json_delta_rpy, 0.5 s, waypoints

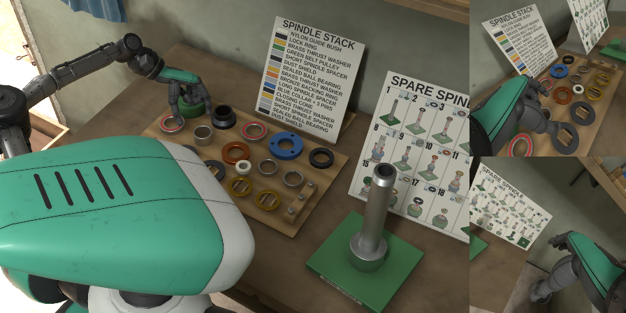R 466 -406 405, 2 0 -100, 100 3 2, 96, tips 15 -12 123, 21 106 124, 4 106 125, -13 107 122, -28 104 102. L 530 367 127, -21 -41 -89, -88 47 -1, 39, tips 15 -9 126, 15 -82 127, 6 -43 73, -10 -40 65, -21 -39 58. Base. Camera -149 -341 1050, 51 44 -74, 61 -79 -5

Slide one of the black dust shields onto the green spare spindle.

{"right": {"position": {"x": 0.0, "y": -0.3, "z": -0.1}}, "left": {"position": {"x": -32.7, "y": 29.7, "z": -52.1}, "rotation": {"roll": -3.1, "pitch": 1.5, "yaw": -6.7}, "grip": 0.59, "thumb": {"thumb_x": -0.7, "thumb_y": 11.5, "thumb_z": -0.9}, "index": {"index_x": 0.2, "index_y": -12.8, "index_z": -0.9}, "middle": {"middle_x": 0.0, "middle_y": -0.4, "middle_z": 1.8}, "ring": {"ring_x": 0.0, "ring_y": 0.5, "ring_z": 1.9}, "little": {"little_x": 0.2, "little_y": 0.0, "little_z": 1.8}}, "base": {"forward": 0.0, "left": -0.2, "turn_left": 0.0}}
